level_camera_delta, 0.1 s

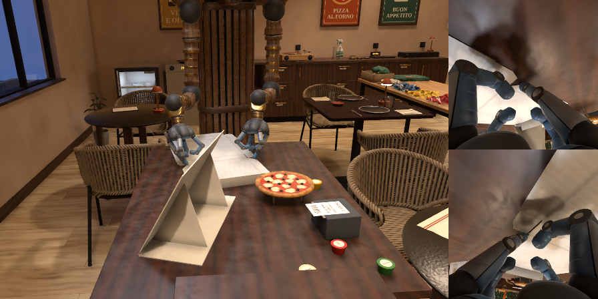R -190 605 1547, 19 92 -34, 98 -18 4, 14, tips 0 0 179, 34 0 132, 0 34 132, -35 0 132. L 134 605 1617, -10 93 -37, 97 17 18, 16, tips 0 1 179, 34 0 132, 0 -34 132, -34 0 132. Base. Camera 624, -1 33 94, 100 2 0

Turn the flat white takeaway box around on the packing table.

R490504515501505500506t500494503i500500500m500500500r500501501 L494505484500504500507t500507504i500500500m500500500r500500500 B500500500
